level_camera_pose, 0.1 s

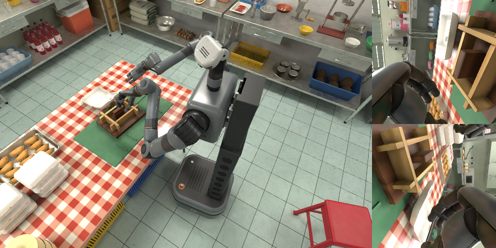R -338 980 1115, -55 73 41, -59 0 -81, 34, tips 17 22 123, 26 72 125, 6 72 125, -13 41 67. L -346 950 833, -45 71 -54, 76 -1 -65, 38, tips 16 -19 123, 26 -74 125, 6 -74 125, -13 -40 67. Base. Camera 1920, 2 80 60, 100 -2 0
R416745529445573541441500419034t500500500i500500500m500500500r500500500 L413738458455571446576499435038t500500500i500500500m500500500r500500500 B500500500

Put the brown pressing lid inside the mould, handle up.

done
